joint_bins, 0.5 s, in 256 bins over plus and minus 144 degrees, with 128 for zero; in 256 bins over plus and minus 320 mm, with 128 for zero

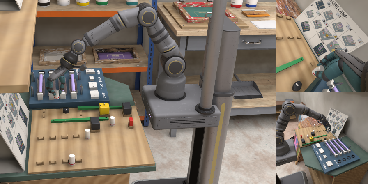R joints 2 24 7 96 15 25 -26, 580 74 116, 0 0 -100, 95 31 0, 14, tips 13 25 104, 18 51 105, 3 53 105. Torso joints 524. Base. Camera 558 1709 969, -18 -87 -46, -98 17 5

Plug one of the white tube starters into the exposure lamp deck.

151 129 134 128 139 136 102 2 128 127 128 128 129 128 128 128 128 128 128 128 128
